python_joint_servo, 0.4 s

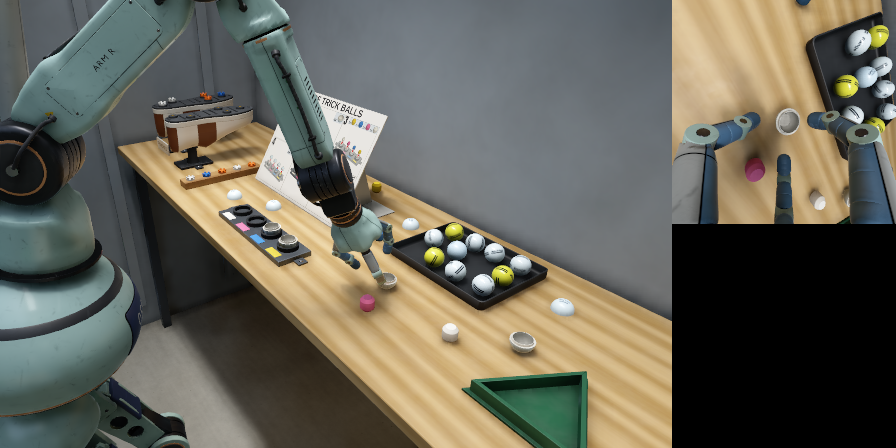R joints 13 34 118 103 19 -74, 516 -51 64, 46 19 -87, 72 -64 25, 61, tips 0 -39 147, 33 19 146, -33 19 146. Torso joints 286. Base. Camera 147 -823 585, 31 83 -46, 94 -35 0
arm.servo_j([0.229, 0.592, 2.060, 1.803, 0.330, -1.296])
arm.gripper.move(0.061)
arm.move_thumb(0.000, -0.039, 0.147)
arm.move_index(0.033, 0.019, 0.146)
arm.move_middle(-0.033, 0.019, 0.146)
torso.move(0.286)
base.move(0.000, 0.000, 0.000)

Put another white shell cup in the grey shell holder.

arm.servo_j([0.238, 0.602, 2.045, 1.830, 0.318, -1.309])
arm.move_thumb(0.000, -0.039, 0.146)
